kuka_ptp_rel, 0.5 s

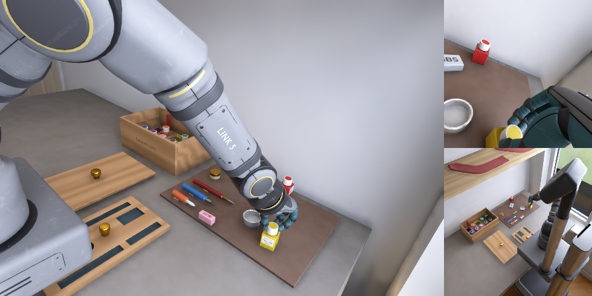R joints 67 47 32 105 -25 0 6, 481 -260 65, 10 18 -98, 88 -47 0, 17, tips 13 24 105, 18 52 105, 3 54 106. Torso joints 574. Base. Camera 47 -443 472, 70 55 -46, 65 -75 9

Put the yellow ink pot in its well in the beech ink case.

PTP_REL {A1 -6.39, A2 -9.03, A3 -2.10, A4 4.92, A5 4.56, A6 0.48, A7 4.62}
GRIP(2.0)
